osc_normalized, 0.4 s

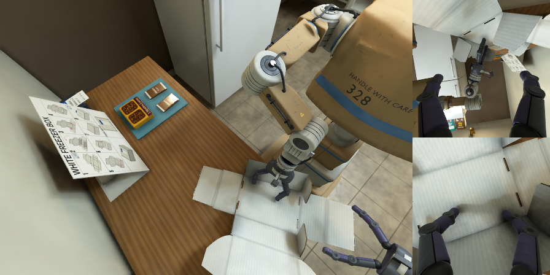R 445 -69 839, 44 7 -89, 16 -99 1, 82, tips 0 -51 147, 0 48 147. L 414 144 960, 3 -92 -38, 99 -2 11, 126, tips 0 81 142, 0 -81 142. Base. Camera 667 -76 1574, -25 -38 -89, -73 67 -8

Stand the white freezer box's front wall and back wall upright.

[-0.117, -0.040, 0.000, 0.000, 0.006, -0.178, -0.49, 0.000, -0.010, -0.006, 0.000, 0.034, -0.004, 0.000, 0.000, 0.000, 0.000, 0.000, 0.000, -1.00, 0.000, 0.000, 0.000, 0.000, 0.000, 0.000, 0.000, 0.000, 0.000]
